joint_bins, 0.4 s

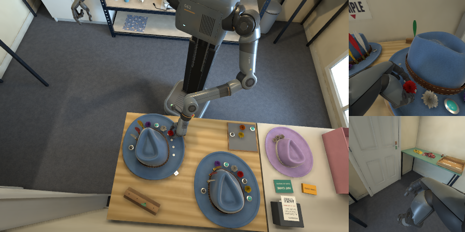R joints -49 55 57 102 93 -65 19, 294 -669 1131, 25 44 -86, 77 -63 -10, 31, tips 17 14 123, 26 79 125, 6 44 75, -13 40 67. L joints 18 33 -49 93 0 -55 109, 598 114 896, 22 -45 -86, -81 -58 10, 14, tips 17 -26 123, 26 -70 125, 6 -44 68, -13 -41 61. Torso joints 800. Base. Camera 912 257 1963, -36 -16 -92, -48 88 4

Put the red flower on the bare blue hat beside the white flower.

128 128 129 129 128 128 128 84 128 128 128 128 128 128 128 128 128 128 128 128 132 121 125 117 125 131 130 0 128 128 128 128 128 128 128 128 128 128 128 128 127 128 128 128
